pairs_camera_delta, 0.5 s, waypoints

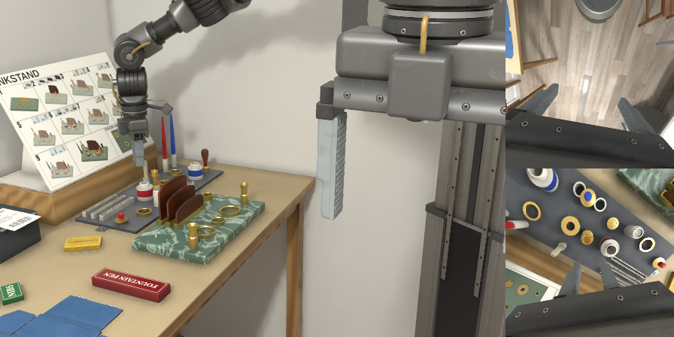R -301 -24 1531, 2 94 34, 35 31 -88, 33. L 112 31 392, 1 94 34, 89 15 -43, 110. Base. Camera 1398, -1 -94 -34

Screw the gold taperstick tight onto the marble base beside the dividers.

R: position x=+21 y=-1 z=+6 rotation rx=-0.4 ry=-31.7 rz=-11.5 | L: position x=+0 y=+0 z=+0 | base forward=+0 left=+0 turn_left=+0.0
